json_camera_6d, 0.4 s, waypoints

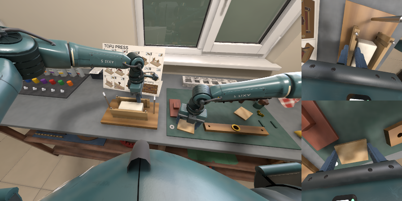R 185 122 522, 0 69 73, 94 25 -23, 82. L -62 -10 552, 1 69 72, -11 72 -69, 20. Base. Camera 481, 0 -69 -72
{"right": {"position": [0.185, 0.122, 0.522], "rotation": [0.340, -0.684, 0.646, 0.940, 0.250, -0.230], "gripper": 0.082}, "left": {"position": [-0.062, -0.010, 0.552], "rotation": [0.994, 0.072, -0.083, -0.110, 0.719, -0.686], "gripper": 0.020}, "base": [0.000, 0.000, 0.000]}

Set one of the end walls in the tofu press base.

{"right": {"position": [0.156, 0.082, 0.484], "rotation": [0.498, -0.580, 0.645, 0.859, 0.433, -0.273], "gripper": 0.072}, "left": {"position": [-0.066, -0.037, 0.501], "rotation": [0.985, -0.174, 0.013, 0.135, 0.710, -0.691], "gripper": 0.032}, "base": [0.000, 0.000, 0.000]}
